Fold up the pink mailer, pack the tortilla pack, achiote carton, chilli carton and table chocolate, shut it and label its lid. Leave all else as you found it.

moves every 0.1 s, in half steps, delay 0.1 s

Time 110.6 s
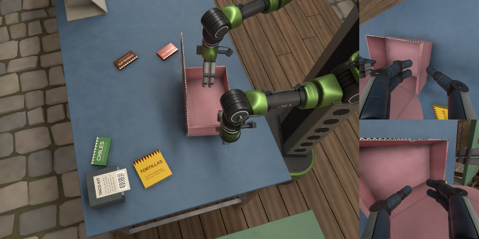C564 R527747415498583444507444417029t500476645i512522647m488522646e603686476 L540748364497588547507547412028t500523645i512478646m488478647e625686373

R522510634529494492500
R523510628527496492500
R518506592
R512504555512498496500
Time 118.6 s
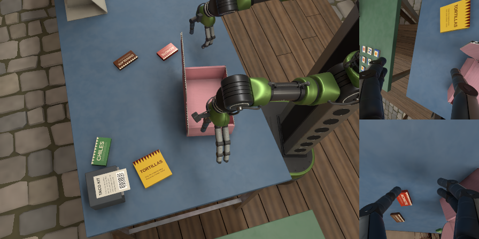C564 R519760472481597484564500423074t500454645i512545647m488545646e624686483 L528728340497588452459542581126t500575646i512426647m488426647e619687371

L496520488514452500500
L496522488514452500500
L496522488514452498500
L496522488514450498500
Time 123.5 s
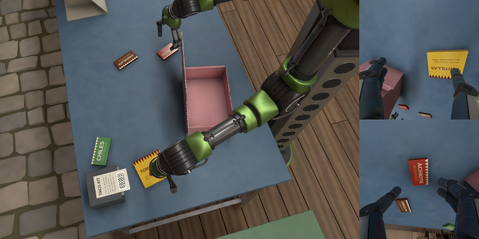C564 R486760468482597483568500426074t500454645i512545647m488545646e589686485 L496754327517595526407524473126t500575646i512426647m488426647e574686364

R501500494 L483504507498542510500
L481504507496546511500
L479506507496548513500
L477506509496548513500
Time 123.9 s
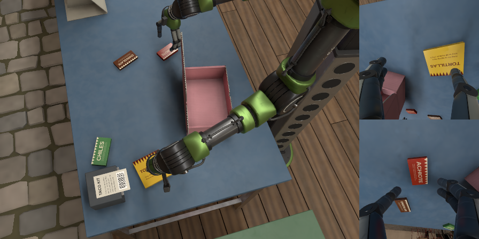C564 R485760467482597483568500426074t500454645i512545647m488545646e589686485 L493755328517596521402519494126t500575646i512426647m488426647e572685363

L477506509496548513500
L477504508496548513500
L479504507496548513500
L479504507498548512500
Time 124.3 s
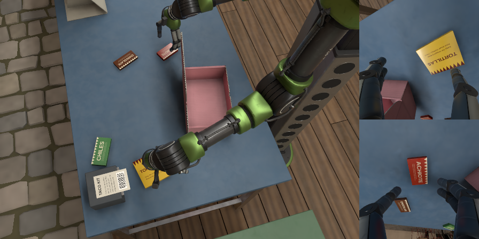C564 R485760467482597483568500426074t500454645i512545647m488545646e589686485 L489756329515598514403513520126t500575646i512426647m488426647e570685362

L479506509498548512500
L477506508496548513500
L477506508496548513500
L479506509496548513500
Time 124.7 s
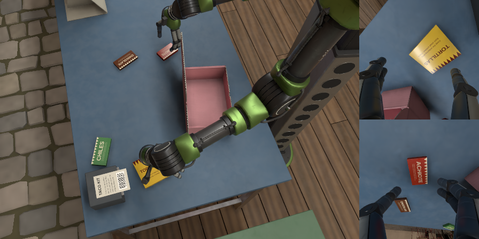C564 R485760467482597483568500426074t500454645i512545647m488545646e589686485 L485758330512599508411507545126t500575646i512426647m488426647e567684360

L479504509496548511500
L479504507496548513500
L479506507498548512500
L479506507498548512500
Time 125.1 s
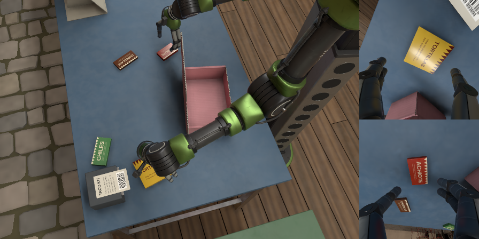C564 R485760467482597483568500426074t500454645i512545647m488545646e589686485 L481759331507600503426503567126t500575646i512426647m488426647e564683359

L479506507498548510500
L481504509496546511500
L485502506497534509500
hold
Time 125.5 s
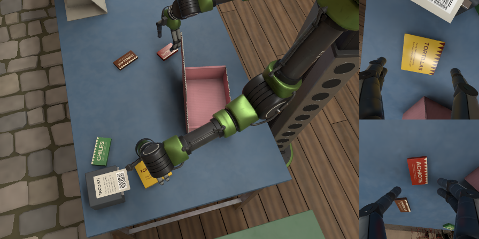C564 R485760467482597483568500426074t500454645i512545647m488545646e589686485 L478760332501600500445500584126t500575646i512426647m488426647e560682357

hold
hold
hold
hold
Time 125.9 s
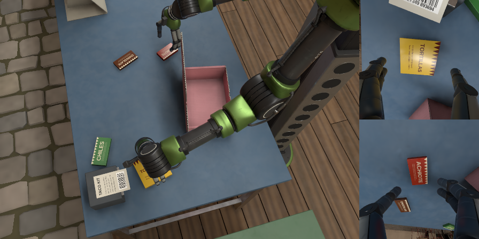C564 R485760467482597483568500426074t500454645i512545647m488545646e589686485 L477760332500600500450500587126t500575646i512426647m488426647e559682357

R500524500 L502524500
R500548498 L504548499
R500562498 L504560499
R500562500 L502560500
R500558500 L502558500
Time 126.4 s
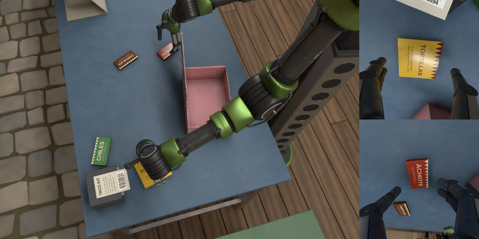C564 R485767466482597483568500426074t500454645i512545647m488545646e586686484 L477767332500600500450500587126t500575646i512426647m488426647e556680355

R502554502 L502552502
R502538502 L504536501
hold
R502506502500500500500 L502506502
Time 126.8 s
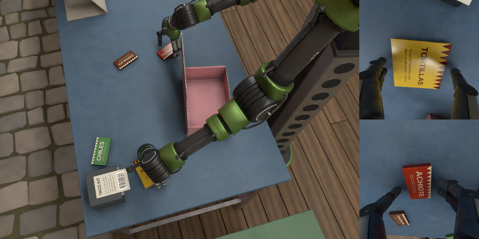C564 R485775466482597483568500426074t500454645i512545647m488545646e584687484 L477775332500600500450500587126t500575646i512426647m488426647e553679354

hold
L502500502
hold
Rt500504500i500496500m500496500 Lt500496500i500504500m500504500
Rt500512500i500488500m500488500 Lt500488500i500512500m500512500
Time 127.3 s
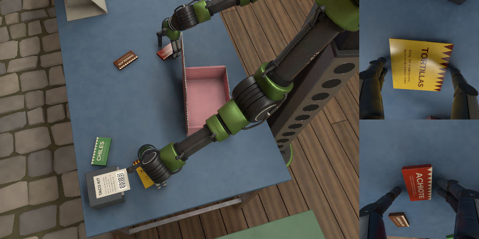C564 R485775466482597483568500426074t500454645i512545646m488545646e583687483 L477776332500600500450500587126t500575646i512426647m488426647e553679354

Rt500512500m500488500 Li500511500m500511500
Rt500512500i500488500m500488500 Lt500489499i500511499m500510499
Rt500510500i500488500m500490500 Lt500497500i500499500m500499500
Rt500505500i500489500m500495500 Lt500496501i500503501m500502501
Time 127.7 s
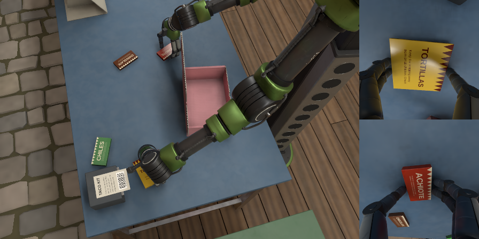C564 R485775466482597483568499426050t500467646i512536646m488532647e583687483 L477776332500600500450500587107t500563645i512439646m488439647e553679354

Rt500503499i500499500m500497499 Lt500490503i500508502m500508502
Rt500509497i500498499m500492498 Lt500484502i500513502m500513502
Rt500515495i500493498m500488497 Lt500485502
Rt500515496i500492499m500487497 Lt500485501i500513501m500513501
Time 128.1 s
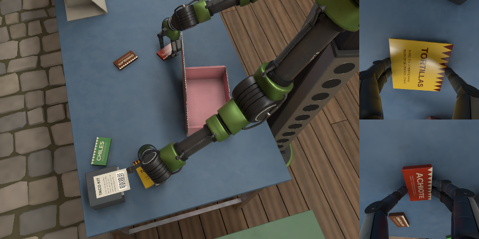C564 R485775466482597483568500426046t500469645i512533646m488532647e583687483 L477776332500600500450500587105t500561646i512438647m488439647e553679354

R502500500t500515497i500490499m500485497 L502496500
R502488500t500514497 L502486500
R500470500 L502468500
R500436500i500490498 L500434502
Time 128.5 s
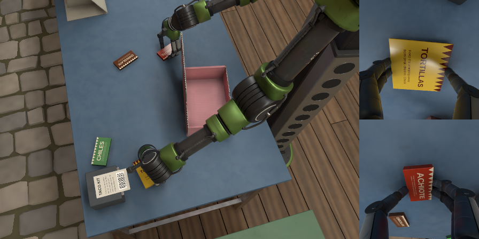C564 R485774466482597483568500426045t500470645i512533646m488532647e584687484 L477775332500600500450500587105t500561646i512439647m488439647e554679354

R500410500 L500410502
R502422500 L502420502
hold
R502480502
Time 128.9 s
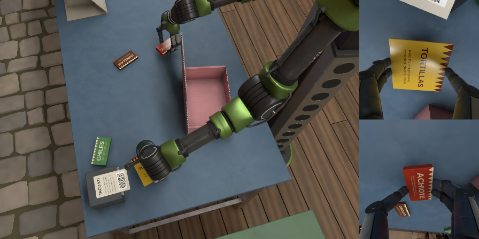C564 R485763466482597483568500426045t500470645i512532646m488532647e587686485 L477763332500600500450500587105t500561646i512439647m488439647e559681357

L500492500
hold
hold
L518472469491494497500
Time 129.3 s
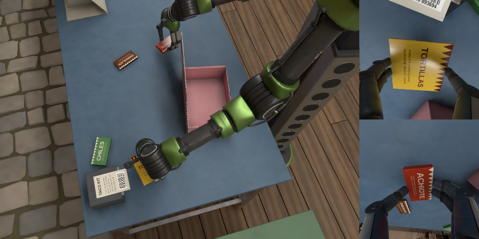C564 R485762466482597483568500426045t500470645i512532646m488532647e587686485 L477762332500600500450500587105t500561646i512439647m488439647e559681357

L535448436483488492500
L550426414476484489500
L560418412474482486500
L569410423474482486500
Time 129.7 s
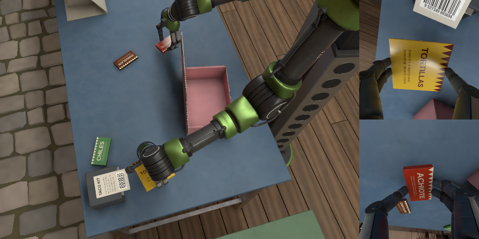C564 R485762466482597483568500426045t500470645i512532646m488532647e588686485 L482754323504600492445509583105t500561646i512439647m488439647e563683357

L580406437471482484500
L589402458473484482500
L597402483473484482500
L603406511477488483500
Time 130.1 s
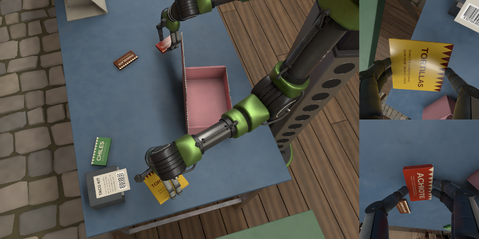C564 R485762466482597483568500426045t500470645i512532646m488532647e588686485 L494740312513597478439525575105t500561646i512439647m488439647e570685361

L607414537480490485500
L604424561484494486500
L599434580488496488500
L593446595492500489500
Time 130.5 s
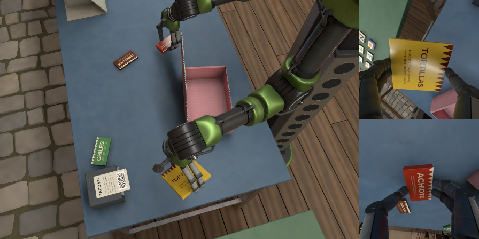C564 R485762466482597483568500426045t500470645i512532646m488532647e587686485 L511726318522592469438538569105t500561646i512439647m488439647e583687370

L589456606497502490500
L582466615499506492500
L577474620501508494500
L571482625505510495500
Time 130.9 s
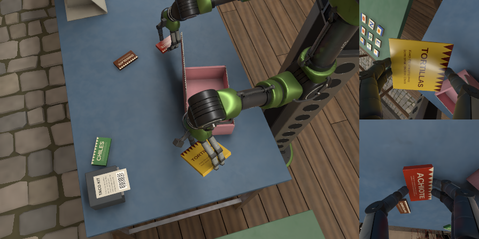C564 R485762466482597483568500426045t500470645i512532646m488532647e587686485 L524720334525590466441542569105t500561646i512439647m488439647e598686377

L566490630508514497500
L558500633510516499500
L552508634512518500500
L547518635516520502500
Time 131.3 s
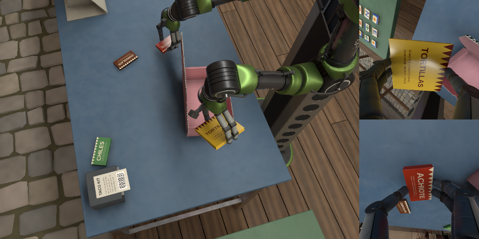C564 R485762466482597483568500426045t500470645i512532646m488532647e587686485 L534718355524591467447541574105t500561646i512439647m488439647e613683376

L540528633519524505500
L532540633521528507500
L522550630526530508500
L511562624527534508500
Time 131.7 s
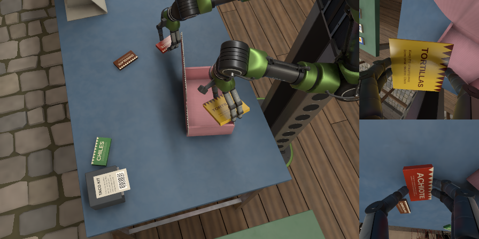C564 R485762466482597483568500426045t500470645i512532646m488532647e587686485 L539723376518594472456533584105t500561646i512439647m488439647e622679367

L501572613530536510500
L489582599532538511500
L480588584532538513500
L469592565534538513500
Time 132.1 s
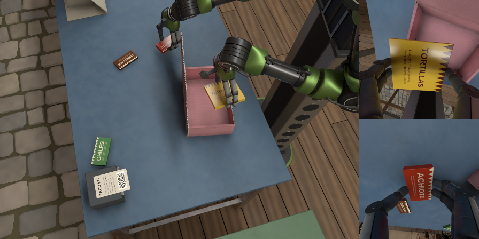C564 R485762466482597483568500426045t500470645i512532646m488532647e587686485 L539734393509598484473518595105t500561646i512439647m488439647e621679362

L463598550532536513500
L464610532524526511500
L472624516
L481634505
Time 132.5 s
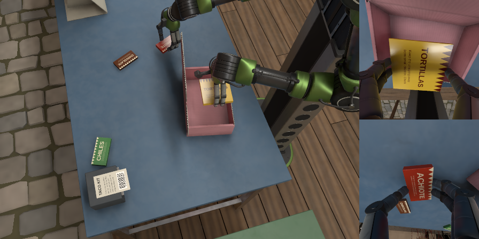C564 R485762466482597483568500426045t500470645i512532646m488532647e587686485 L533751401501600498490502599105t500561646i512439647m488439647e616682365

L486632500
L490608500
L494576499
L496544499
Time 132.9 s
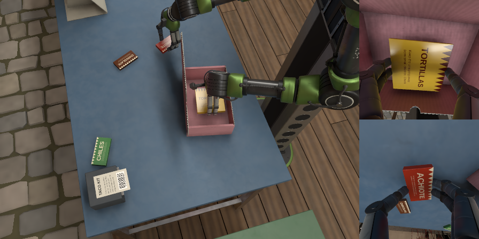C564 R485762466482597483568500426045t500470645i512532646m488532647e587686485 L530770401500600500491500600105t500561646i512439647m488439647e610684367

hold
hold
hold
hold
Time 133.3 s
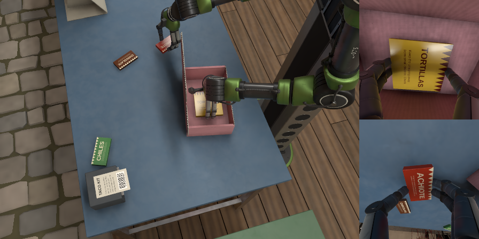C564 R485762466482597483568500426045t500470645i512532646m488532647e587686485 L530775401500600500491500600105t500561646i512439647m488439647e609684367

R511454506500494498500 Lt500489502i500509502m500509502
R522410511497488494500 L502500502t500496501i500503501m500503501
R534376513495482493500 Lt500501500i500499500m500499500
R542364512493478493500 Lt500502500i500498500m500498500
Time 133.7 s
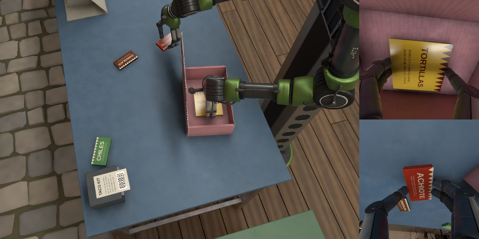C564 R486754467484597482570498429045t500470645i512532646m488532647e591686485 L530775401500600500491500600106t500562646i512438647m488438647e609684367

R550360507493476493500 Lt500503500i500497500m500497500
R555362502493474493500 L502494500t500504500i500496500m500496500
R565368490493472495500 L502476500t500507500i500495500m500495500
R573378475491468495500 L504454499i500496500m500496500
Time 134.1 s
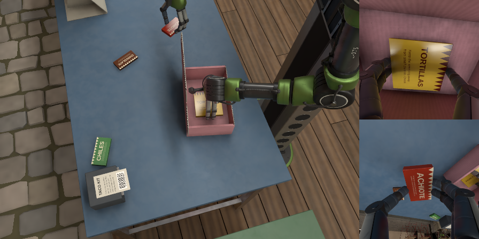C564 R494732468490597477579493439045t500470645i512532646m488532647e599684486 L530774401500600500491500600115t500566646i512434647m488434647e609684367

R586400455493466497500 L508426499
R593424433493466497500 L512406500i500499500
R594458411496466499500 L516392502
R589490394496468501500 L520392497498498498500
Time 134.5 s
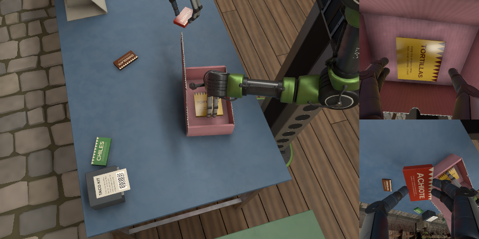C564 R507716461496596472588490454045t500470645i512532646m488532647e606682491 L531763401500600500491500600123t500571646i512431647m488431647e614682366

R579522383498472502500 L530418473487494496500
R569544380499476504500 L541448447476488491500
R559560378501480504500 L547468424466484489500
R550570377501482506500 L543472413462480488500
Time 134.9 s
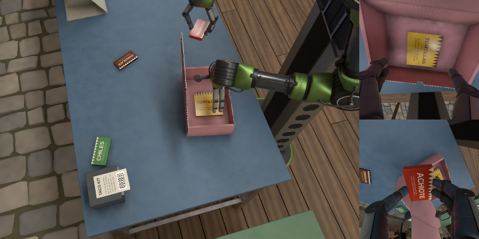C564 R519719443499596472594492468045t500470645i512532646m488532647e604681503 L536750397502600493487508599123t500571646i512431647m488431647e621680364

R542578376503484506500 L534466404459480486500
R534584378503484506500 L525460399459480486500
R530588378503486506500t500513497i500489497m500484496 L508450394462482488500
R525588381503488506500 L492442392466484489500
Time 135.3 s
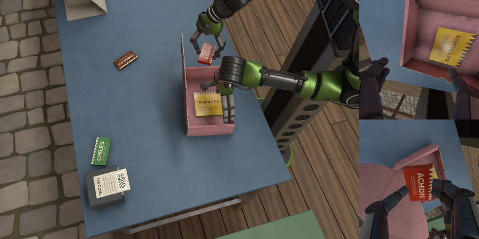C564 R526732424498597474597495476045t500470645i512532646m488532647e592683503 L541745381511596473478529593123t500571646i512430647m488431647e624679366

R521590382503490508500 L471438391473488494500
R516592388503490508500 L453442392481492497500
R508598418 L440454394494498503500
R499606454 L429470393505504507500
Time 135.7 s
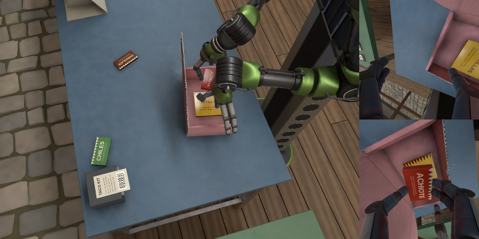C564 R529746405496597476598499482044t500470645i512532646m488531646e582686492 L537736364516591461473542587123t500571646i512430647m488431647e617681374

R491612481500498500500 L430496395518508513500
R489612496 L434522399527514518500
R490594500 L445546405532516522500
R494568501 L459562413534518521500
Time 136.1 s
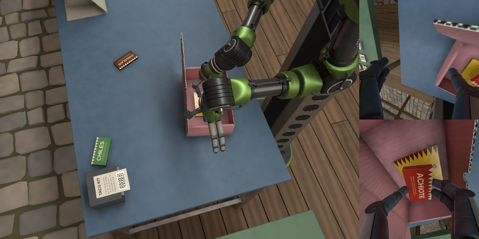C564 R527764401496597477599500483044t500470645i512532646m488531646e580687487 L526736348508595471475531592123t500571646i512430647m488431647e604685380

R496540501 L472576419536518521500
L481580428534516521500
L490562449525512517500
L496534472
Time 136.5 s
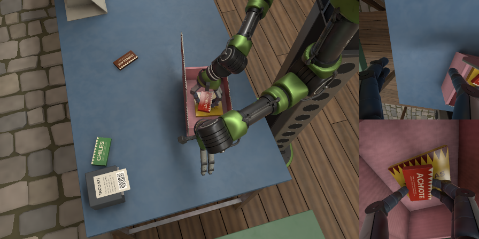C564 R526771401496597476599500483044t500470645i512532646m488531646e579687485 L520748335496599489482510598123t500571646i512430647m488431647e593686377

hold
hold
hold
hold
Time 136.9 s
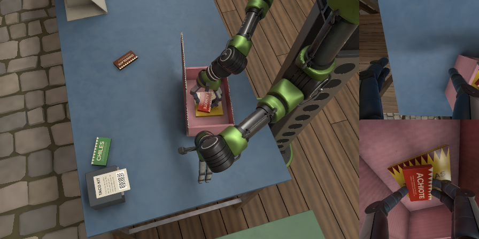C564 R526771401496597476599500483044t500470645i512532646m488531646e579687485 L520751333492599493484505599123t500571646i512430647m488431647e591687376

R502500502t500510498i500493499m500489498 L491502481502484500500t500496500i500504500m500503500
Rt500504500i500498500m500496500 L479504465506468497500t500488500i500512500m500511500
Rt500499500i500501500m500501500 L462504463508456497500m500511500
R502502502t500498500i500502500m500502500 L448504477506450497500t500489499i500511499m500510499
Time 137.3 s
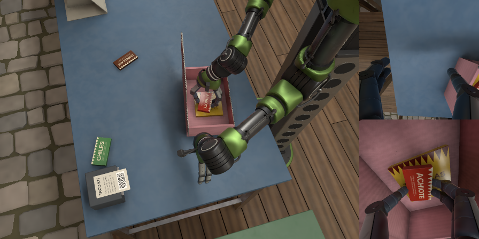C564 R526771401496597476599500483046t500469646i512532646m488532647e579687485 L518751330494600494474504597108t500563646i512439647m488438647e588687374

Rt500497500i500503500m500503500 L433504496506448497500t500489500i500511500m500510500
R502496502t500496500i500505500m500504500 L421506514504448499500t500499500i500501500m500500499
R502478502t500487500i500515501m500512500 L409506528502448500500t500494500i500504500m500504500
R502456502i500517500 L400510537502448502500t500497500i500503500
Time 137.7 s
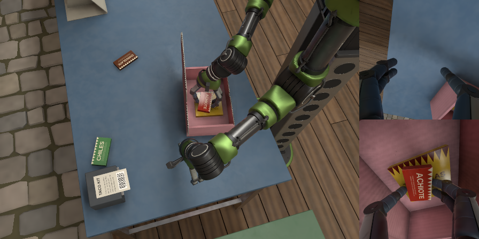C564 R526771401496597476599500483054t500465646i512536646m488535647e579687485 L507752329497600496448502586091t500554646i512447647m488446647e584687370

R506432501i500508500 L394514538500448502500t500496500i500505500m500505500
R512418502i500501500m500503500 L396516538501450504500i500501500m500502500
R517410504i500497500 L423512528499464504500t500492500i500506500m500506500
R517406508i500498500 L456506519t500498500i500502500m500503500
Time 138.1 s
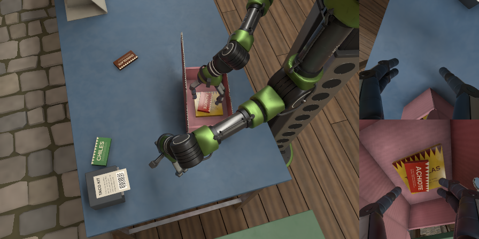C564 R527761401496597476599500483074t500454646i512547646m488545647e581686489 L491755334499600496427502568083t500550646i512451647m488450647e578686367

R507400531502502498500 Lt500495500i500505500m500505500
R495396559504504497500 Lt500502500i500499500m500499500
R482392580505506495500 Lm500499500
R473390591505508495500
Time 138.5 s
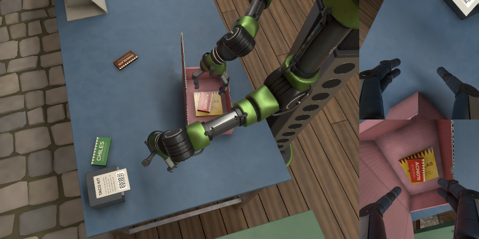C564 R528745407497597477598499482074t500454646i512545646m488545647e584686495 L487755336498600495423501563076t500546646i512454647m488453647e577686367

R467390592507508495500
R463390592507508495500
R457392593509510495500
R451396592509512495500
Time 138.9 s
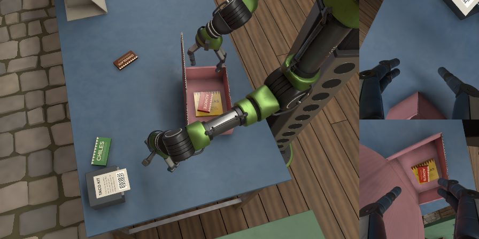C564 R522727421499598480597497478074t500454646i512545646m488545647e590685498 L487755336497600495423501564078t500548646i512453647m488453647e577686367

R441402592509514495500
R429412590511516494500
R409430582513520494500
R392456575513522494500
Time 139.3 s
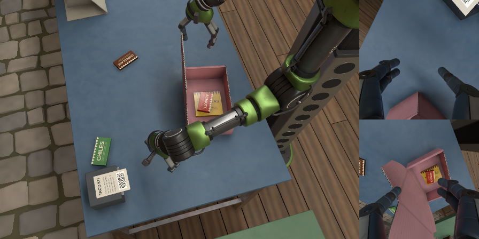C564 R513712435501599485595495470074t500454646i512545646m488545647e588686491 L487755336497600495423501564078t500548646i512453647m488453647e577686367

R379492559514524496500
R375528543514526496500
R379558526514526498500
R385582513512524500500
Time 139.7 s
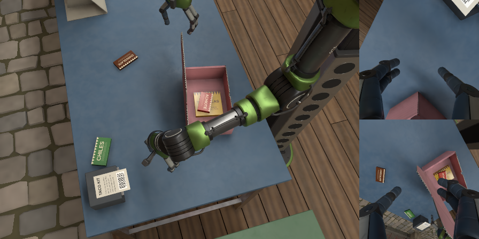C564 R494711444503600491590494458074t500454646i512545646m488545647e576687481 L487755336497600495423501564078t500548646i512453647m488453647e577686367

R394598506510522500500
R401608501509520503500
R407616500507518503500
R413620497505518503500
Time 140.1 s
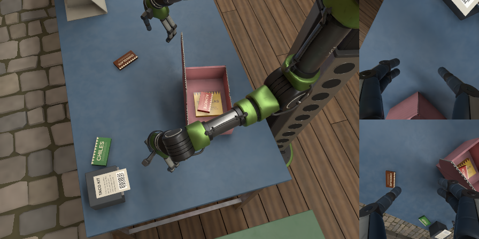C564 R477726445503600497585496447074t500454646i512545646m488545647e565686476 L487755336497600495423501564078t500548646i512453647m488453647e577686367

R417624498505516503500
R421626498505516503500
R423628499503516506500
R431622500503514506500
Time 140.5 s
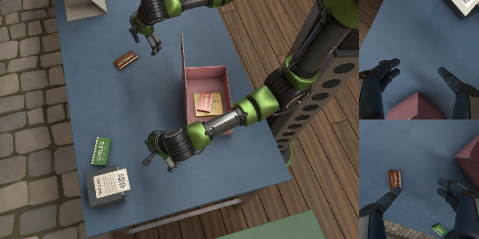C564 R463746445502600499579498439074t500454646i512545646m488545647e553683470 L487755336497600495423501564078t500548646i512453647m488453647e578686367

R452588501501510504500
R474550500
R492520499
hold
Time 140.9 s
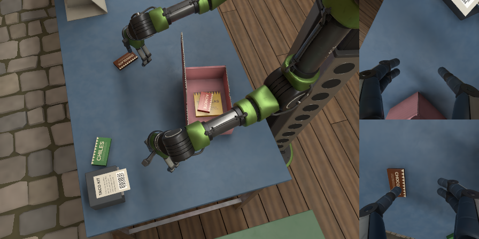C564 R456760445501600500576499435074t500454646i512545646m488545647e545680467 L487756336497600495423501564078t500548646i512453647m488453647e578686367

hold
hold
hold
hold
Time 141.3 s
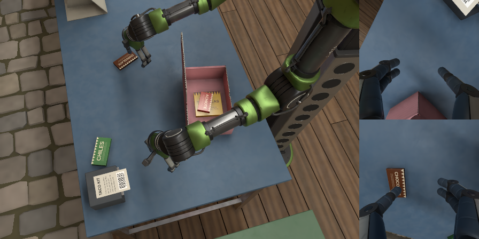C564 R456760445500600500576500435074t500454646i512545646m488545647e545679467 L487755336497600495423501564078t500548646i512453647m488453647e578686367

R500500500
R500500500
hold
hold
hold
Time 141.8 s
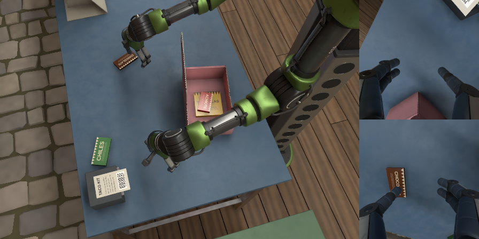C564 R455760445500600500576500435074t500454646i512545646m488545647e545679467 L487755336497600495423501564078t500548646i512453647m488453647e578686367

B504501497
B514504489
B527507479
B535508473
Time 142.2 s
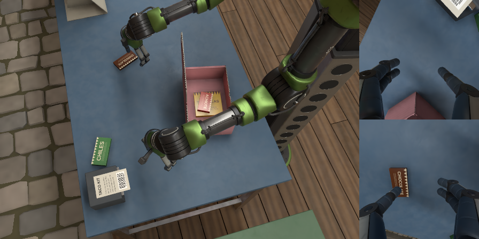C564 R452759448500600500574500432074t500454646i512545646m488545647e540679467 L479755338496600495425501566078t500548646i512453647m488453647e570686366

B536509472
B530507477
B517504487
R513492504500500502500
